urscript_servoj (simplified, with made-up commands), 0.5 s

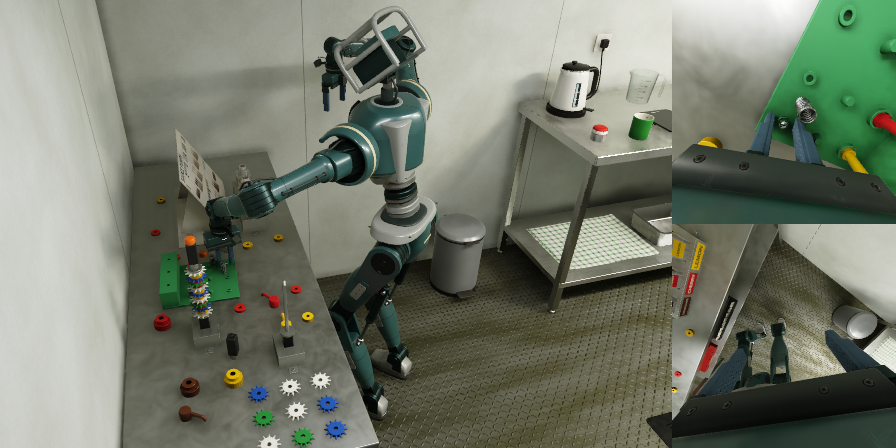R joints 128 59 -102 121 -62 98 -118, 345 -233 353, 0 0 -100, 0 -100 0, 110. L joints 86 74 -117 100 -97 60 -5, 387 422 24, 0 0 -100, 54 84 0, 27. Torso joints 427. Base. Camera -648 1525 1157, 41 -72 -56, -87 -49 0
right: servoj([2.2425, 1.0335, -1.7803, 2.1131, -1.0889, 1.7154, -2.0626])
right: rq_move(0)
left: servoj([1.5016, 1.2981, -2.0485, 1.7387, -1.6924, 1.0397, -0.0924])
left: rq_move(193)
set_torso([0.427])
set_base([0.000, 0.000, 0.0000])

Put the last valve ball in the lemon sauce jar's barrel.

left: rq_move(236)
